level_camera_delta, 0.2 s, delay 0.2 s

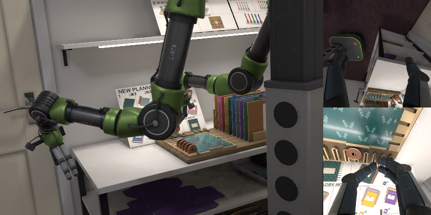R 38 416 1595, -24 96 13, -74 -10 -66, 0, tips 0 -8 144, 12 8 146, -12 8 146. L -353 402 1087, 17 98 11, -56 0 83, 126, tips 0 75 145, 12 -74 147, -12 -74 147. Base. Camera 1295, -2 21 98, 100 8 0

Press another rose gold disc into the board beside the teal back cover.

R512500473500460501501t500526484i500477487m500477487 L500500500t500501500 B500500500
